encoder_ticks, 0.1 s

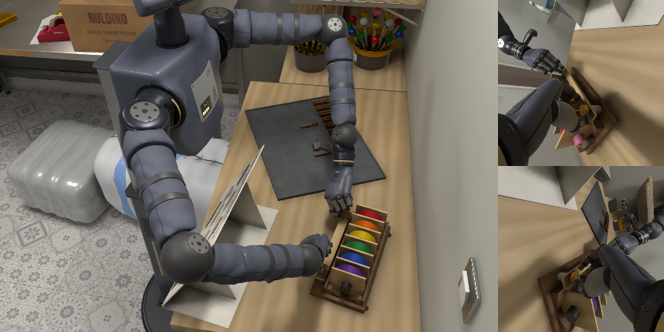R joints 77 54 -115 96 132 -30 -120, 474 -178 82, 41 19 -89, -44 90 -1, 10, tips 14 31 123, 15 69 126, 6 43 74, -10 40 66, -21 39 59. L joints 85 27 -128 93 121 -9 -84, 498 23 77, 42 -14 -90, 33 94 0, 11, tips 16 -29 124, 15 -67 125, 7 -43 69, -10 -40 62, -21 -39 56. Torso joints 844. Base. Camera 569 -931 1170, -25 67 -69, 95 31 -4
2929,2660,734,3144,3553,1702,680,10,14,31,123,15,69,126,6,43,74,-10,40,66,-21,39,59,3016,2358,596,3110,3422,1944,1093,11,16,-29,124,15,-67,125,7,-43,69,-10,-40,62,-21,-39,56,844,0,0,2048

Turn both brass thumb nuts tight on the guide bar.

2899,2632,788,3071,3576,1560,561,7,15,31,125,15,63,126,6,43,75,-10,40,66,-21,39,59,3110,2279,442,3146,3451,2104,1226,0,17,-52,117,18,-45,117,7,-44,68,-10,-41,61,-22,-40,55,844,0,0,2048
